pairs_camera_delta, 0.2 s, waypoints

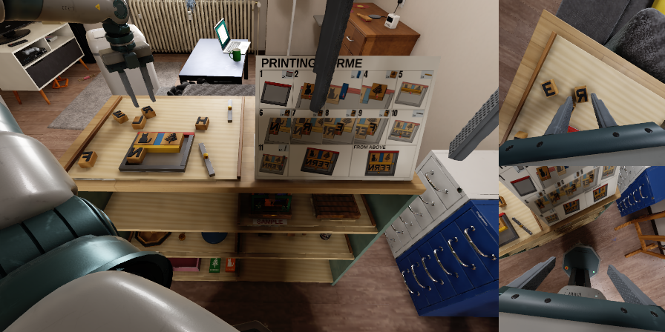R 138 -49 234, 0 68 73, 83 41 -38, 128. L -352 -219 753, 0 68 73, 79 -44 42, 45. Base. Camera 471, 0 -68 -73

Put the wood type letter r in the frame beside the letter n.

R: position x=+0 y=+0 z=+0 rotation rx=+0.1 ry=+0.0 rz=+0.0 | L: position x=-2 y=+15 z=+19 rotation rx=-0.2 ry=+0.5 rz=+0.0 grip=-1 | base forward=+0 left=-1 turn_left=-0.1
